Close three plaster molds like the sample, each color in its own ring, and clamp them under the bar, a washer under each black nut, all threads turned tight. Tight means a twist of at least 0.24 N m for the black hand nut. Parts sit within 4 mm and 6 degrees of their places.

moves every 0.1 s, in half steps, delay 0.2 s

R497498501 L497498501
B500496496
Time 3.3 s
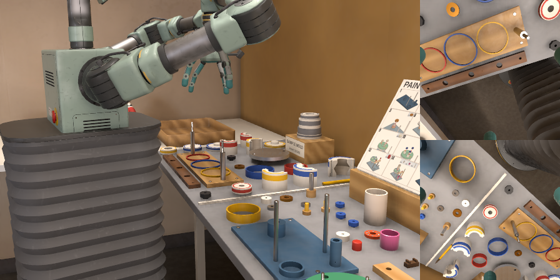C512 R504523561500600500455500589142t500418647i571541647m429541647e523484497 L505536640500600500545500411142t500582647i571459647m429459647e448488679

B501486484
R497498496 B501473468
B501459452
L507496479 B501448439
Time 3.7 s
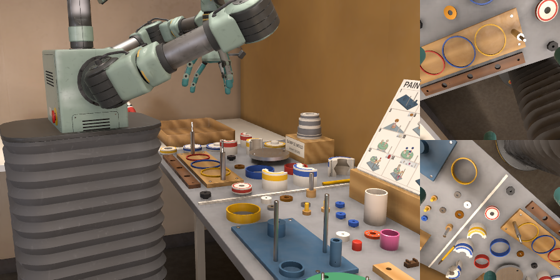C512 R504523557500600499457501590142t500418647i571541647m429541647e523484493 L507536637500600499543499410142t500582647i571459647m429459647e450488677

B501441431
B500438427
B499439428
B500443433
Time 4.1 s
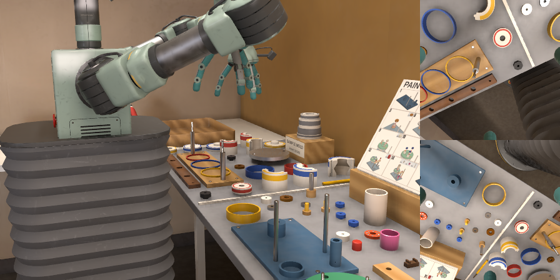C512 R513523520500600501473499596142t500418647i571541647m429541647e520484458 L529536597500600500527500404142t500582647i571459647m429459647e477488651

B500452443
B501463456
B501477472
B501489487
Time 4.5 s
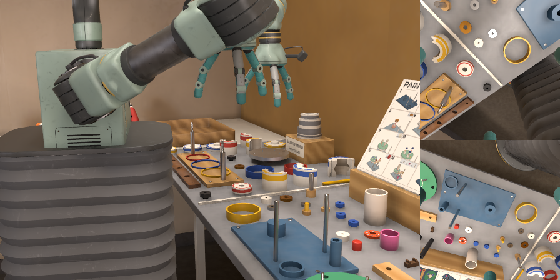C512 R512523482500600501490499600142t500418647i571541647m429541647e509484420 L542535556500600501510501400142t500582647i571459647m429459647e501488618

B504491488
B509483475
B515470457
B519459443
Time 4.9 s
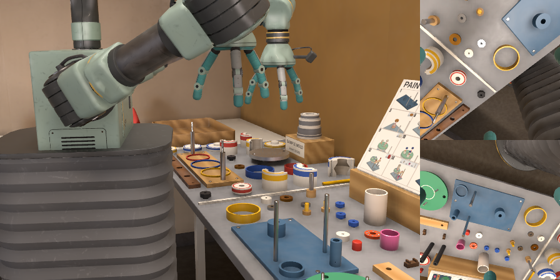C512 R512522475500600500495500600142t500418647i571541647m429541647e505483409 L545536547500600499505499400142t500582647i571459647m429459647e508488607

B522450432
B524445426
B524445425
B523448429
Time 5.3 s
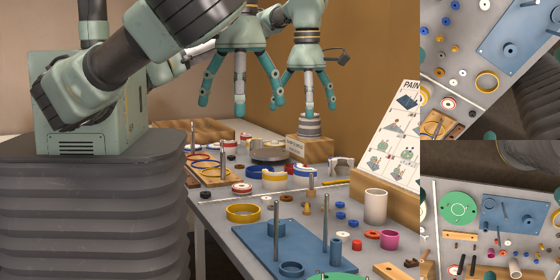C512 R513523442500600500512500599142t500418647i571541647m429541647e495484382 L558536507499600500488500401142t500582647i571459647m429459647e529488577

B520455436
B517463448
B512474463
B507486480
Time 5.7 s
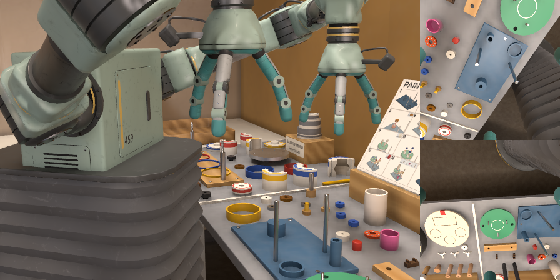C512 R507523407500600501530499595142t500418647i571541647m429541647e478484351 L563536463500600500470500405142t500582647i571459647m429459647e549488536

B505493488
B511491482
B521482466
B532473449
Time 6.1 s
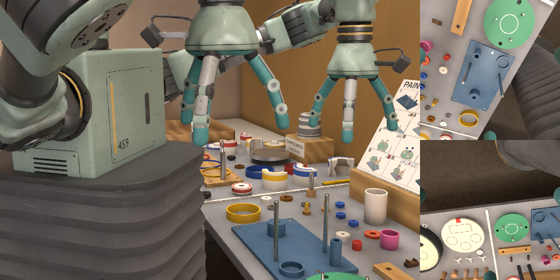C512 R504523398500600500536500593142t500418647i571541647m429541647e471483341 L563535450500600500464500407142t500582647i571459647m429459647e554488520

B539465437
B544460428
B545458425
B544459427
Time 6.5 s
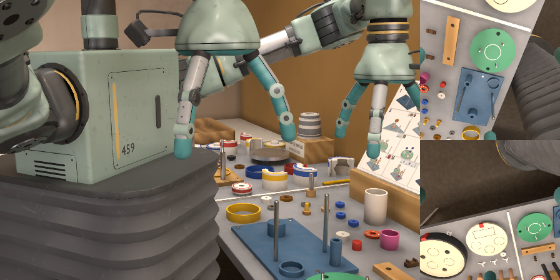C512 R501523374500600500549500587142t500418647i571541647m429541647e460484324 L568536417500600500451500413142t500582647i571459647m429459647e566488491

B540463434
B534470444
B525478457
B515487474
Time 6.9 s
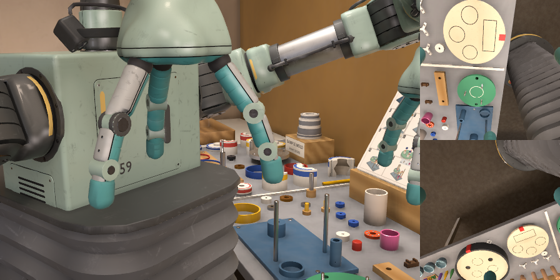C512 R490523342500600501565499576142t500418647i571541647m429541647e441484302 L564536371500600500435500424142t500582647i571459647m429459647e578488445

B507497490
B506509499
B508516502
B508516501
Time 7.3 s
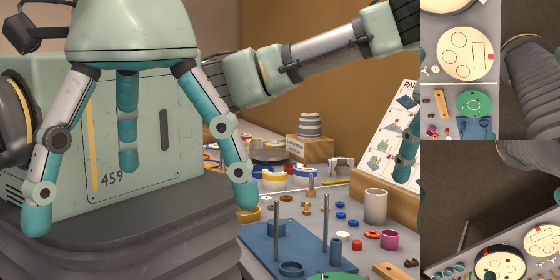C512 R486523333500600501570499572142t500418647i571541647m429541647e432483294 L561536357500600501430501428142t500582647i571459647m429459647e581488426

hold
hold
hold
hold
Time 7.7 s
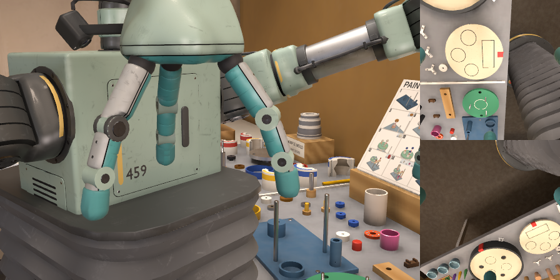C512 R494523336499600500570501572142t500418647i571541647m429541647e438484296 L569536361499600500430499428142t500582647i571459647m429459647e586488427

hold
hold
hold
hold
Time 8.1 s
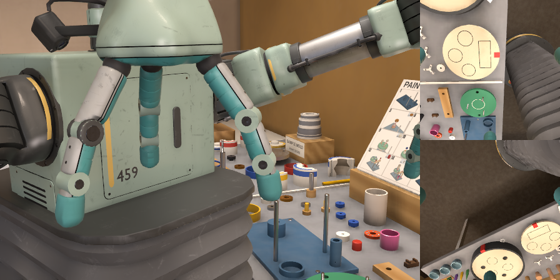C512 R490523335501600500570499572142t500418647i571541647m429541647e437484296 L566535360500600500430500428142t500582647i571459647m429459647e585488427

hold
hold
hold
hold
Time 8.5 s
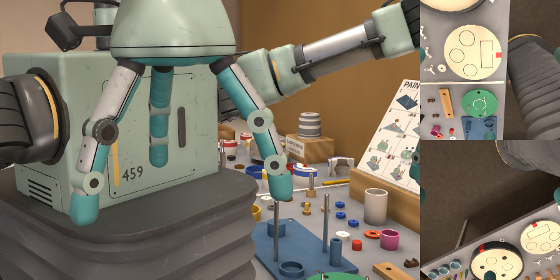C512 R492523335500600500570500572142t500418647i571541647m429541647e438484296 L567536360500600500430500428142t500582647i571459647m429459647e586488427

hold
hold
L513504518500494500500t500493500i494503500m506503500
L527510535500488500500t500488500i489506500m511506500
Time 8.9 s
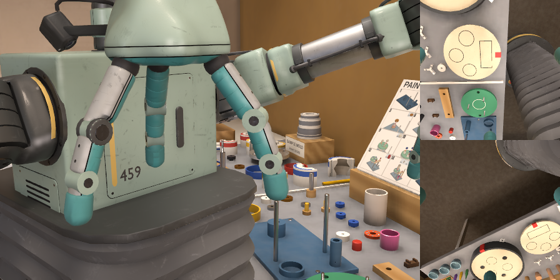C512 R492523335500600500570500572142t500418647i571541647m429541647e438484296 L567536360500600500430500428142t500582647i571459647m429459647e586488427

L551518561500478500500t500489500i490506500m510506500
L571526583500472500500t500491500i491506500m509506500
L591532605500464500500t500494500i490506500m509506500
L603538621500458500500t500495500i496502500m504502500
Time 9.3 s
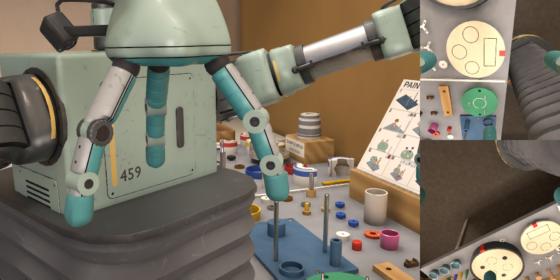C512 R491523335500600500570500572142t500418647i571541647m429541647e438484296 L571537365500600500435500424123t500570647i560465647m440465647e587489431

L612542630500454500500t500495500i496502500m504502500
L615544634500454500500t500499500i497502500m503501500
L616544632500454500500t500493501i484509500m516509500
L616544632500454500500t500498500i499501500m501501500
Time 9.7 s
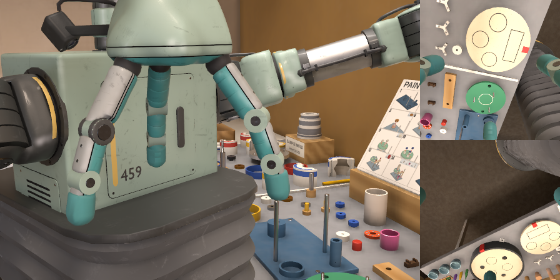C512 R492523335500600500570500572142t500418647i571541647m429541647e438484296 L587543382500600500452500412108t500563647i553469647m446469647e593494448

L616544632501452498500t500495500i496502500m505503500
L615544634501452498500t500500499i506496499m494496499
L615544634501452498500
L615544634500452500500
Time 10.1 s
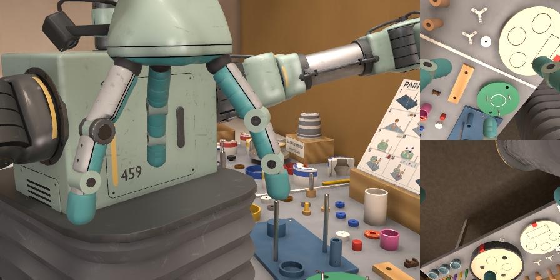C512 R492523336500600500570500572142t500418647i571541647m429541647e438484296 L604550401499600499475499403095t500558647i547473647m453473647e594500468

L616542632500454500500i502499500m498499500
L616544632501454498500
L614544631501454498500
L614546631501452498500
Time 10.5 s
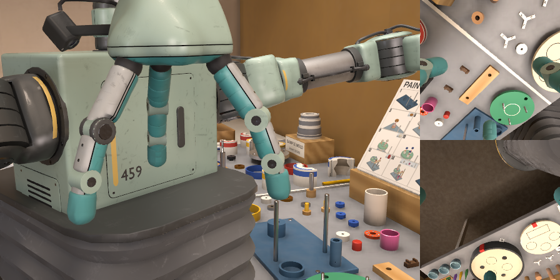C512 R492523336500600500570500572142t500418647i571541647m429541647e438484296 L622557420499600499499499400102t500559647i551470646m449470646e592505483

L610550629501454498500
L607554627501454498500
L600566619501458498500
L590576607501462498500
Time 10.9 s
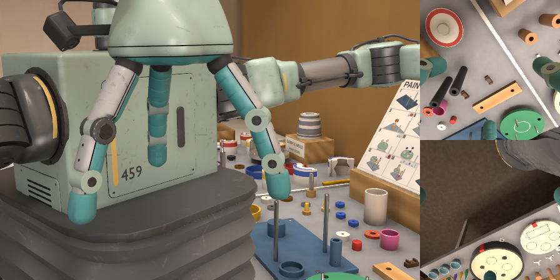C512 R492523336500600500570500572142t500418647i571541647m429541647e438484296 L639564439499600499523499403103t500559647i551470646m449470647e590509490

L572586586501470498500
L553594562501478498500
L532606537501486498500
L515614519
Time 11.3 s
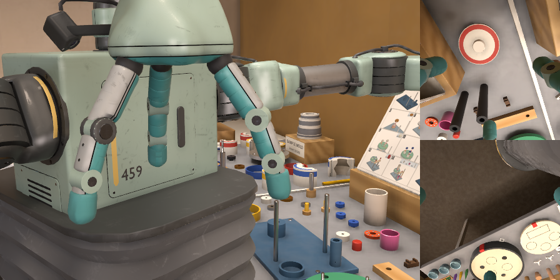C512 R492523336500600500570500572142t500418647i571541647m429541647e437484296 L653576455499600499541500409103t500559647i551470646m449470647e591514490

L504612509
L498600504
L497578501
L496556500
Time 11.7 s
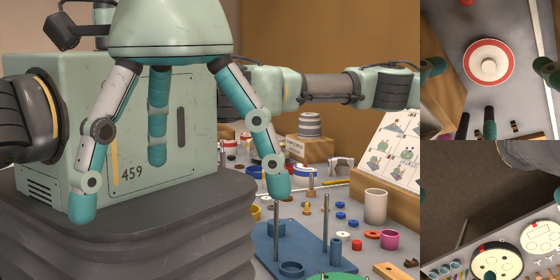C512 R492523336500600500570500572142t500418647i571541647m429541647e437484296 L656593458499600500545500411103t500559647i551470646m449470647e592521486

L496532500
hold
hold
hold
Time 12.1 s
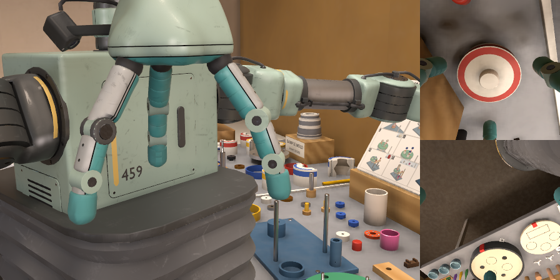C512 R492523336500600500570500572142t500418647i571541647m429541647e437484296 L656602458500600500545500411103t500559647i551470646m449470647e592526485

hold
hold
hold
L496494500
L494492499
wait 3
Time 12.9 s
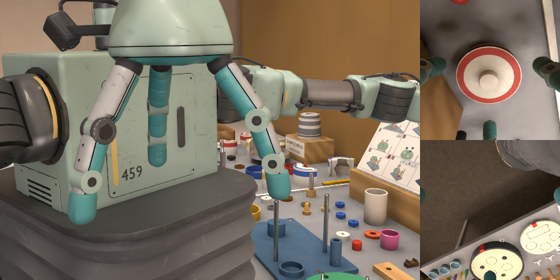C512 R492523336500600500570500572142t500418647i571541647m429541647e437484296 L656602458500600500545500411103t500559647i551470646m449470647e592527485

hold
L494502503
L493508505
L493522505
L494532503
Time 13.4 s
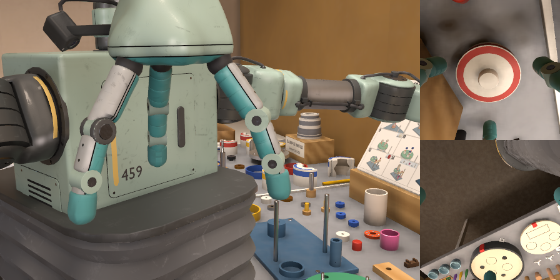C512 R492523336500600500570500572142t500418647i571541647m429541647e437484296 L656602458500600500545500411103t500559647i551470646m449470647e592527485

L495536502
L496534500
L496526500
L496518500
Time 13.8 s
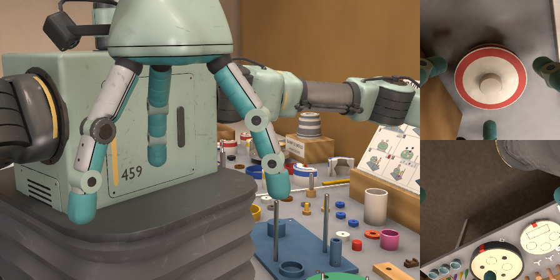C512 R492523336500600500570500572142t500418647i571541647m429541647e437484296 L655607459500600500545500411103t500559647i551470646m449470647e592529485

hold
hold
hold
hold
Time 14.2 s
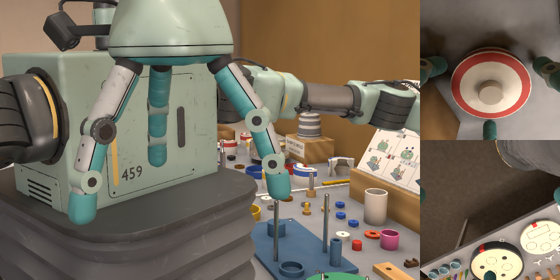C512 R492523336500600500570500572142t500418647i571541647m429541647e437484296 L655610459500600500545500411103t500559647i551470646m449470647e592531484

Lt500495500i496502500m504502500
Lt500494500i496503500m504503500
Li496503500m504503500
Li495503500m504503500
Lm505503500
Lt500499500i495502500
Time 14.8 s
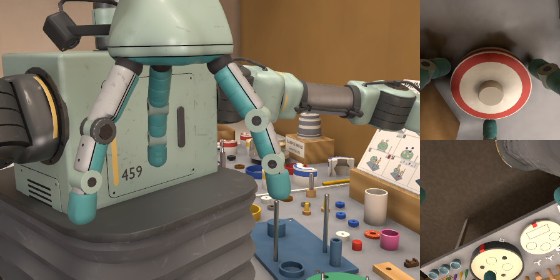C512 R492523336500600500570500572142t500418647i571541647m429541647e437484296 L655611459500600500545500411093t500554647i548473646m452472646e592531484

Lt500498500i496502500m505502500
Lt500496500i496503500m505502500
Lt500495500i501500500m504502500
Lt500496500i495503500m505503500
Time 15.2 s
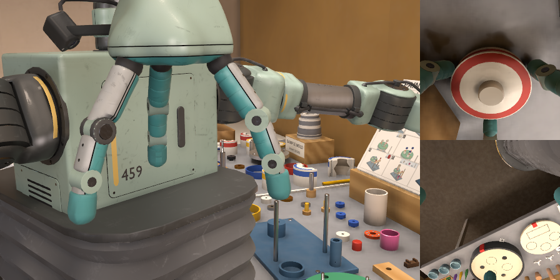C512 R492523336500600500570500572142t500418647i571541647m429541647e437484296 L655611459500600500545500411085t500553647i543475647m457475647e592531484

Lt500490499i485508498m513508498
Lt500483498i477513495m521513495
Lt500482498i477513495m522513495
hold
Lt500483497
Li478513495
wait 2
L498484499
L496470498
L496444498
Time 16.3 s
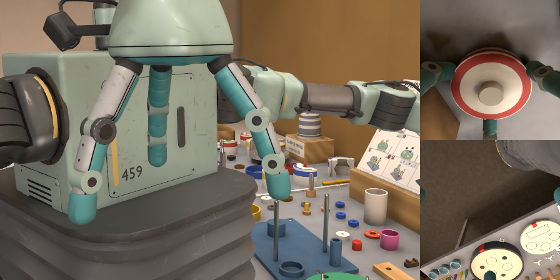C512 R492523336500600500570500572142t500418647i571541647m429541647e437484296 L655611459500600500545500411081t500550646i541475646m459476646e592531484

L496420500
L496392500
L493370501500502500500
L483356493500506500500
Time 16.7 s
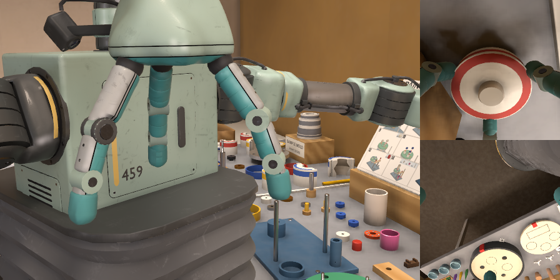C512 R492523336500600500570500572142t500418647i571541647m429541647e437484296 L655605459500600500545500411081t500550646i541475646m459476646e592528486

L472354489500512500500
L456370481500518500500
L442392476500526500500
L424424469502534501500
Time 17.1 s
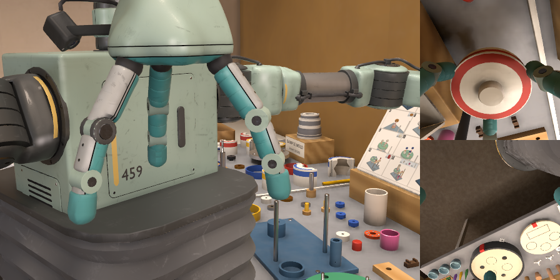C512 R492523336500600500570500572142t500418647i571541647m429541647e437484296 L654586458500600500543500410081t500550646i541475646m459476646e591519490

L408452460502542501500
L389486450502552501500
L372512443500560500500
L361536437500566500500
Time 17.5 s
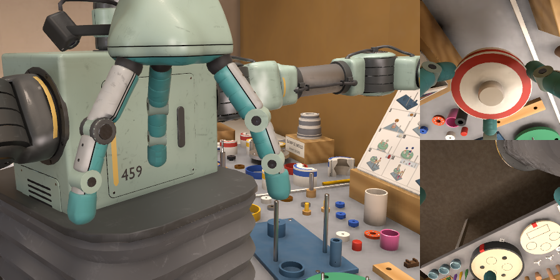C512 R492523336500600500570500572142t500418647i571541647m429541647e437484296 L645573454500600500529500404081t500550646i541475646m459476646e588515497

L355552436499568502500
L359558436499566502500
L368558441499562502500
L386552451499554502500
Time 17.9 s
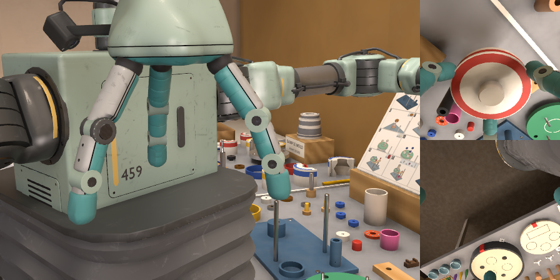C512 R492523336500600500570500572142t500418647i571541647m429541647e437484296 L626576445501600501497501400081t500550646i541475646m459476646e585516503

L404542458499544502500
L426530469499532502500
L446520478499524502500
L466510487t500483498i479514495m522512495
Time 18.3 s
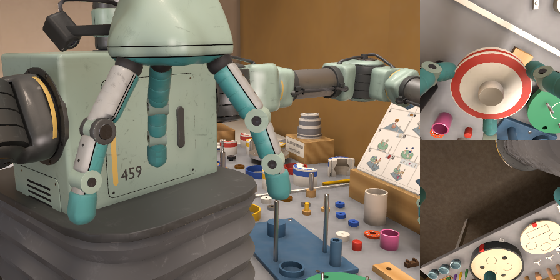C512 R492523336500600500570500572142t500418647i571541647m429541647e438484296 L608585437501600500468501405081t500550646i541475646m459476646e585519503

hold
hold
hold
hold
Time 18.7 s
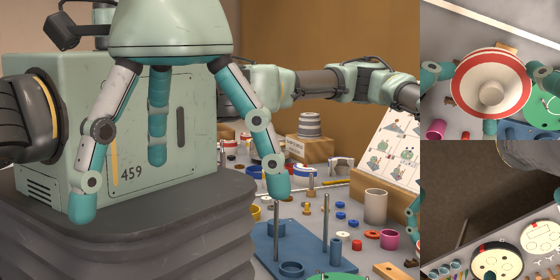C512 R492523336500600500570500572142t500418647i571541647m429541647e438484296 L602588435500600500459500409081t500550646i542476646m459476646e585520502

hold
B496502501
B489506502
L496496503 B481511504
B473515505
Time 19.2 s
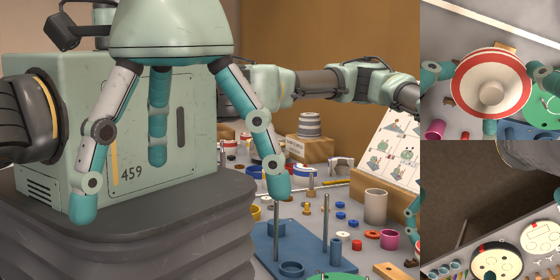C512 R492523336500600500570500572142t500418647i571541647m429541647e438484296 L602588435500600500459500409081t500550646i542476646m459476646e585520503

B464519507
B457523508
B451526510
B446529511
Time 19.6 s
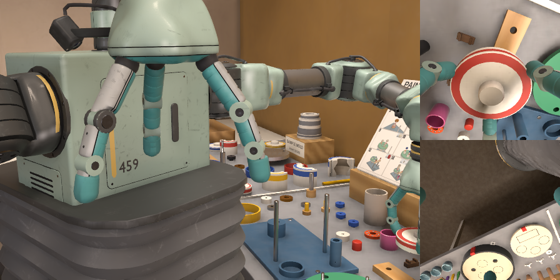C512 R489523349500600500568500573142t500418647i571541647m429541647e436484307 L597588450500600500460500408081t500550646i542476646m459476646e580520516

B441531512
B437533512
B434534513
B432536513
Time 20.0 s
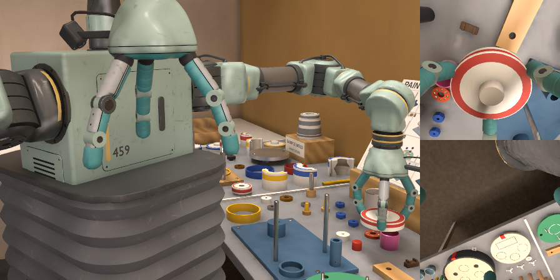C512 R484523374500600500566500575142t500418647i571541647m429541647e432484329 L589588478500600500463500407081t500550646i542476646m459476646e570520541

B432536513
B433536513
B435534513
B437533512
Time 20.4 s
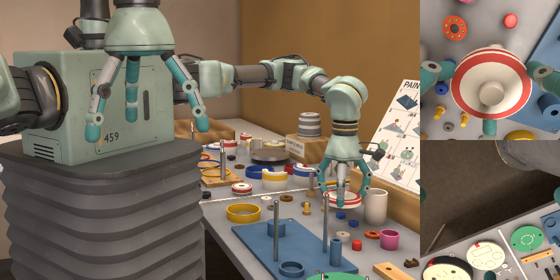C512 R476523404500600500563500577142t500418647i571541647m429541647e426484356 L577588512500600500466500406081t500550646i542476646m459476646e557520574

B441531511
B446529511
B452526510
B458523508
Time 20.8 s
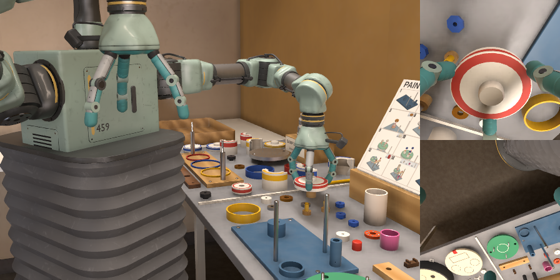C512 R468523431500600500561500579142t500418647i571541647m429541647e419484382 L565588542500600500469500405081t500550646i542476646m459476646e543520604

Li478513495m521513495 B465519507
B473514505
B481510504
B490505502
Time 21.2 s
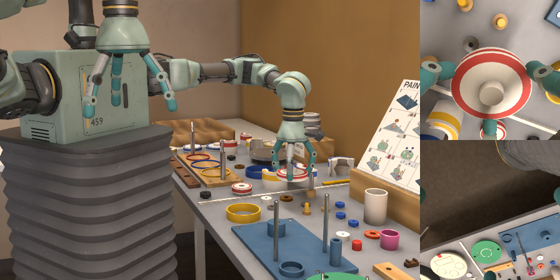C512 R462523449500600500559500581142t500418647i571541647m429541647e414484400 L557588562500600500472500404081t500550646i542476646m459476646e533520624

B495503501
B493505501
B486510503
B478515505
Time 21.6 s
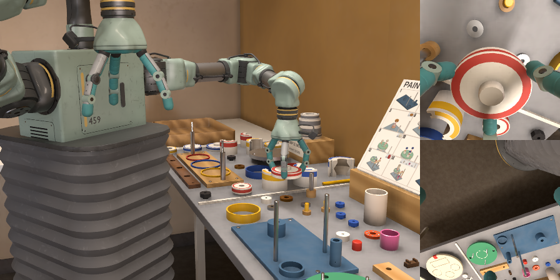C512 R461523452500600500559500581142t500418647i571541647m429541647e412484405 L555588566500600500472500404081t500550646i542476646m459476646e529520630

B471521506
B463527508
B457531509
B452534510
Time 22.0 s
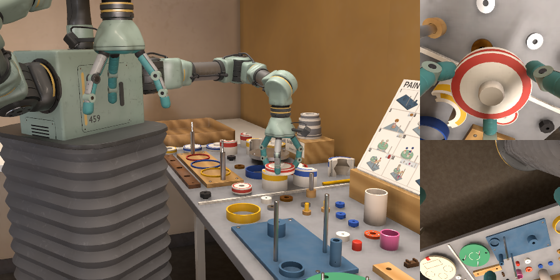C512 R458523464500600500557500582142t500418647i571541647m429541647e411484414 L551588578500600500473500404081t500550646i542476646m459476646e524520642

B447537511
B443540512
B440542513
B439544513
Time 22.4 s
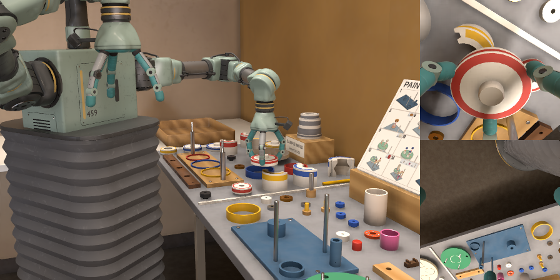C512 R453523488500600500555500583142t500418647i571541647m429541647e407484436 L542588605500600500476500403081t500550646i542476646m459476646e514520666

B437545514
B437544514
B439543513
B442541512
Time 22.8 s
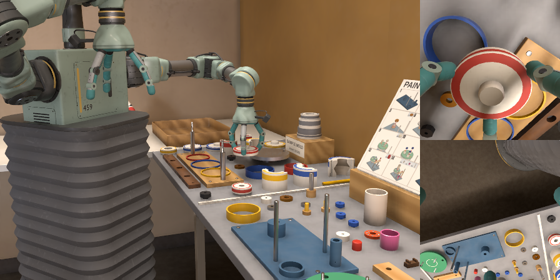C512 R444523518500600500552500585142t500418647i571541647m429541647e401484463 L529588639500600500480500402081t500550646i542476646m459476646e500520697

B445539512
B449536511
B454533510
B460529508
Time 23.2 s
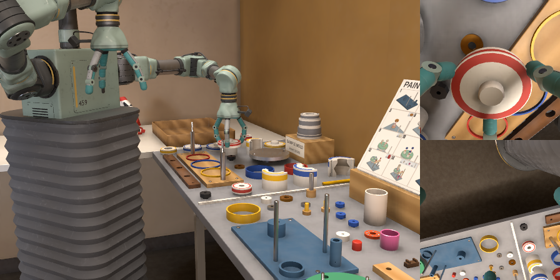C512 R436523546500600500549500587142t500418647i571541647m429541647e394484490 L516588669500600500483500401081t500550646i542476646m459476646e485520727

B466524507
B474518506
B482513504
B490507502
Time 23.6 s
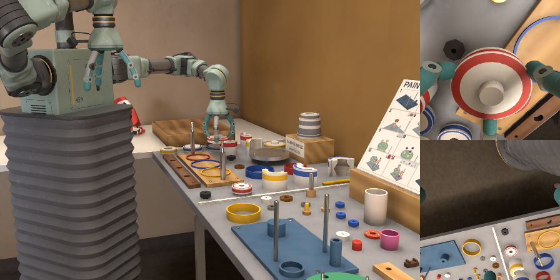C512 R429523564500600500547500588142t500418647i571541647m429541647e388484509 L507588690500600500485500401081t500550646i542476646m459476646e474520748

hold
hold
hold
hold
